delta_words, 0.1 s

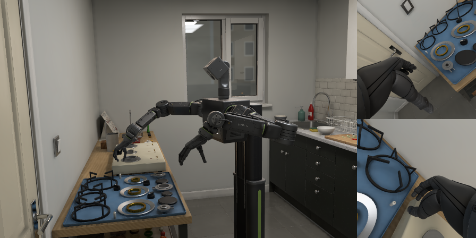R -372 489 1818, 0 100 1, -98 0 -19, 22, tips 13 22 104, 20 56 105, 5 57 105, -9 33 56, -18 33 50. L 49 350 1231, 0 100 0, 100 0 10, 81, tips 13 10 103, 18 -89 104, 3 -90 105, -11 -90 102, -24 -88 86. Base. Camera 609, 0 14 99, 100 3 0

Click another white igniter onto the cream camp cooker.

R left 2 down 33 near 24 cw 3 open 1t500500500i500500499m500500500r500500500l500500500 L right 0 tipaway 0
